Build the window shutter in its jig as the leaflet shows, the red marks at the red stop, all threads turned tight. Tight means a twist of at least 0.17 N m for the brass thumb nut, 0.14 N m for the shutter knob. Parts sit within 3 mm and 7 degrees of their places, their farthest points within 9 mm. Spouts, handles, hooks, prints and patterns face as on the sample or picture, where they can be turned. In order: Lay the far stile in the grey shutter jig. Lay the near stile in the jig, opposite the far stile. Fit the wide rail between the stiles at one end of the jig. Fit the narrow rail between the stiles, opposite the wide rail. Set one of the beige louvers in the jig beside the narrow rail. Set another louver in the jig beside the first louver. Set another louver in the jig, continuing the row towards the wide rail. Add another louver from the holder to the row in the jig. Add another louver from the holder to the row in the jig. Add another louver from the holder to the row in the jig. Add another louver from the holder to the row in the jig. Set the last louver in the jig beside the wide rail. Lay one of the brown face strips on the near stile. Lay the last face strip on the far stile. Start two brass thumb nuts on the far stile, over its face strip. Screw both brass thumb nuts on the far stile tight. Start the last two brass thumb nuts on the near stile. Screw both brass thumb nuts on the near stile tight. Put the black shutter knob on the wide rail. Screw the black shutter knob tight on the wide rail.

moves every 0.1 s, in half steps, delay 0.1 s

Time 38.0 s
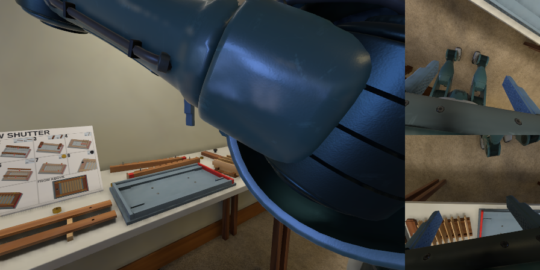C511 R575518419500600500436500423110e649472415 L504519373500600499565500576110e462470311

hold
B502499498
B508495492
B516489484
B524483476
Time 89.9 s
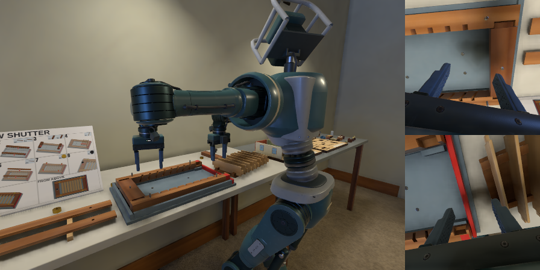C511 R521576482499600500580501560064e575526536 L455567424500600500403500477073e476505351

R487502607500498500500 L552474511499524498500
R487502607 L538482507499518498500
R489500608 L525490505499512498500
R491500607 L511496503
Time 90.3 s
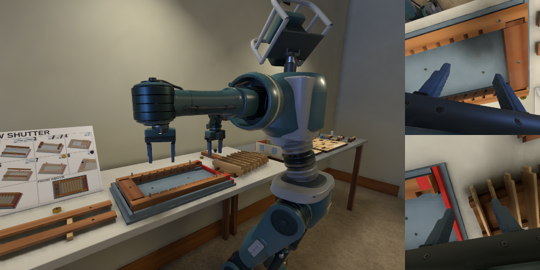C511 R519576501499600499579501561064e582524541 L463563425501600500401501490073e476505351

R493500609502498501500
R495502608 L500500500500500500500
R497502607500498500500
R500502609500498500500
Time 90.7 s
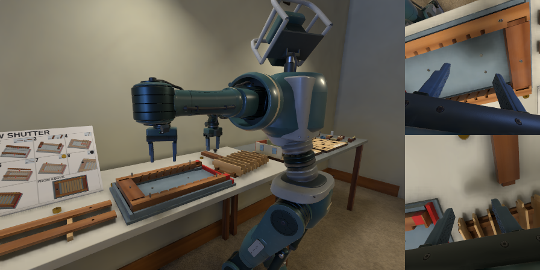C511 R517576524499600500578501562064e589522546 L464562425501600500400501491073e476505351

R501500606500498500500
R503500597
R505502586500498500500
R505508565
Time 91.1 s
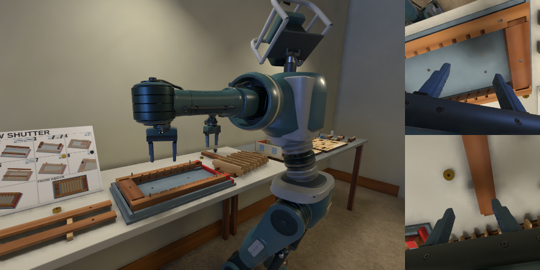C511 R517576546499600499578501563064e592520548 L464562425501600500400501491073e476505351

R504516547
R501522525
R501522510
R501514502
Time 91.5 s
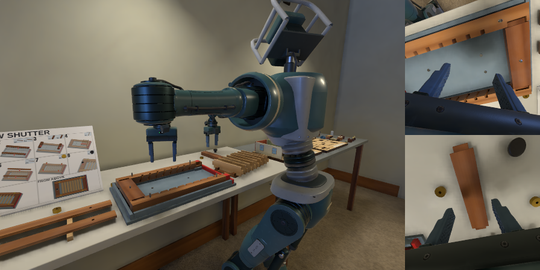C511 R517580555499600499577501564064e593520548 L464562425501600500400501491073e476505351

R500506500
hold
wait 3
L502500501
hold
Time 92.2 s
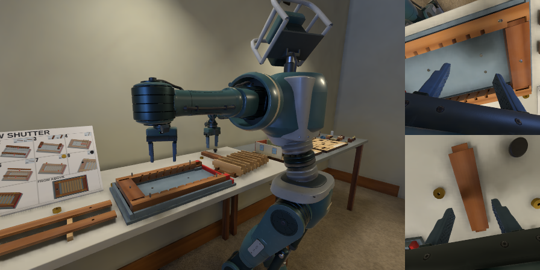C511 R517581555499600500577501564064e592521548 L464562425501600500400501491073e476505351

L502500499
hold
hold
hold
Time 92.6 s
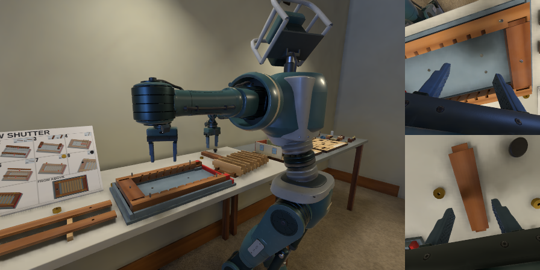C511 R517581555499600500577501564064e592521548 L464562425501600500400501491073e476505351

R500514500 L500500500500500500460
R500532500 L500500500500500500460
R499550498 L500500500500500500460
R499558498 L500500500500500500460
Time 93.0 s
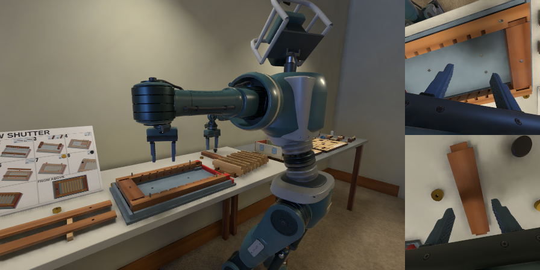C511 R517587555499600500577501563064e592524547 L464562425501600500400501491054e476505351

R500554500 L500500500500500500460
R500544500 L500500500500500500460
R500534500 L500500500500500500464
R500526500
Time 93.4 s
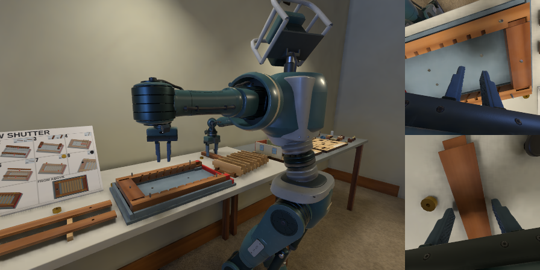C511 R517596555499600499577501564064e591527545 L464562425501600500400501491022e476505351

R500514500
hold
hold
hold
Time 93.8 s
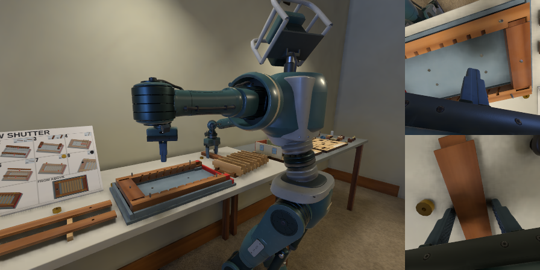C511 R517598555499600499577501564064e591529545 L464562425501600500400501491000e476505351

R500500500500500500460
R500500500500498500460
R500500500500498500460
R500500500500500500460
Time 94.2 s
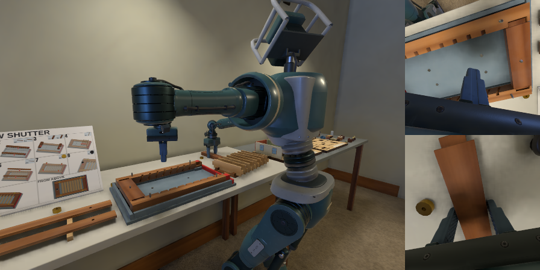C511 R517598555499600499577501564046e591529545 L464562425501600500400501491000e476505351

R500500500500500500490
R500500500500500500490
R500492500500500500490 L498504494500498500500
R500478500 L493508485500492500500
R499454496 L486516467500484500500
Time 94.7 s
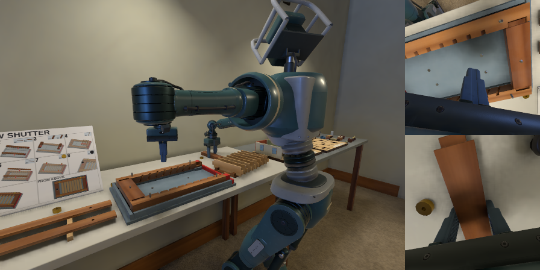C511 R517598555499600499577501564044e591529545 L464563425501600500400501490000e476505351

R498428488500502500500 L475524447500476500500
R496414468 L466532429500468500500
R493416442 L460536418500464500500
R491436417502502499500 L459540414500462500500
